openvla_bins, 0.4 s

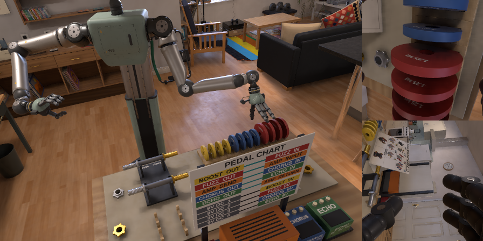R -591 -65 1210, 98 2 -22, -11 -81 -58, 45, tips 0 -32 145, 23 31 146, 0 31 146, -23 31 147. L 432 -10 1365, 22 96 16, -25 -10 96, 126, tips 0 76 145, 23 -102 129, 0 -74 147, -23 -102 129. Base. Camera 980, -8 -81 -59

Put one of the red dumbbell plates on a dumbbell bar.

128 128 128 128 128 128 92 128 128 128 128 128 128 128 128 128 128 128 128 130 142 131 134 126 129 255 128 128 128 128 128 128 128 128 128 128 128 128 128 128 128
